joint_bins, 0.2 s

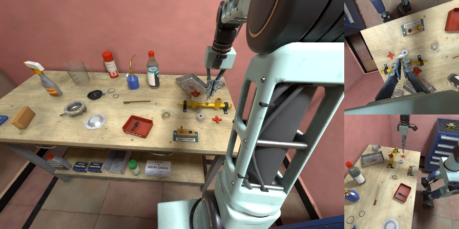R joints 4 13 -9 96 2 72 -3, 477 -87 211, -1 1 -100, 17 99 0, 6. Torso joints 354. Camera -1 128 591, 68 -6 -73, -9 -100 0

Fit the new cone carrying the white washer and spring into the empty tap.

139 149 124 98 132 137 113 0 128
